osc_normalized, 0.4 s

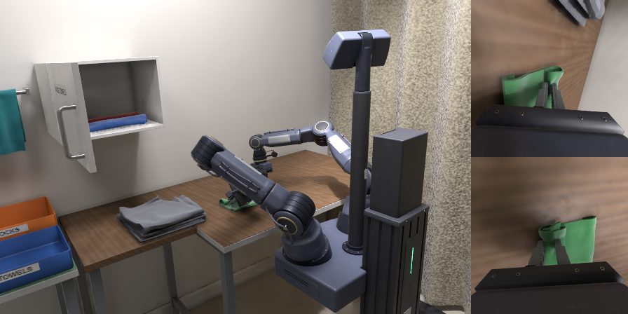R 571 -110 21, -19 1 -98, -98 2 19, 22. L 541 111 28, 77 -1 -64, 64 -1 77, 7. Base. Camera -684 951 665, 78 -56 -28, -59 -80 -6

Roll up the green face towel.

[0.000, 0.000, -0.002, -0.008, -0.003, 0.000, 0.66, 0.000, 0.000, 0.000, 0.000, 0.000, 0.000, 0.88, 0.000, 0.000, 0.000]
